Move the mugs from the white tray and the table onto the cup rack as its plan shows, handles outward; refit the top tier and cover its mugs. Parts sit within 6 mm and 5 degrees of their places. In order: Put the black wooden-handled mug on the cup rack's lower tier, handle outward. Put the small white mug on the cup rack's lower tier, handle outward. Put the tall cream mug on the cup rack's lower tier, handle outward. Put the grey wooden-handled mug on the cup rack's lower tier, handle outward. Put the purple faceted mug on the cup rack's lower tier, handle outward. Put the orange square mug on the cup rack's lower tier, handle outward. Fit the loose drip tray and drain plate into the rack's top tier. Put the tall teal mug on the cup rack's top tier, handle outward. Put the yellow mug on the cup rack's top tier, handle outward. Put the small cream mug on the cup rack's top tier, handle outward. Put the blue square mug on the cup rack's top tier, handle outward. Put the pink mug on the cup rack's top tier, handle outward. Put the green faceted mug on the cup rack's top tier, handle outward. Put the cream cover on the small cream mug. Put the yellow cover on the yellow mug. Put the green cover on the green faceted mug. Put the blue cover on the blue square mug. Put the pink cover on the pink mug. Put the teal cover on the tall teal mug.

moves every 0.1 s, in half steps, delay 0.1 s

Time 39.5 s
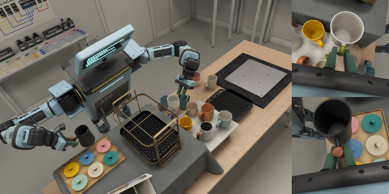C544 R368720410541583538568500427018e280699420 L508735483458582462433500574018e521710578

B505485501
B504488501
B503491500
B502494500
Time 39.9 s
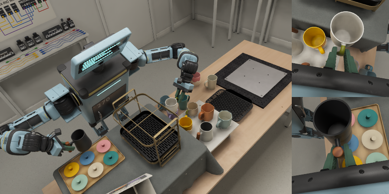C544 R365720404541583538568500427018e277699414 L505735477458582462433500574018e517710572

B501496500
hold
hold
hold
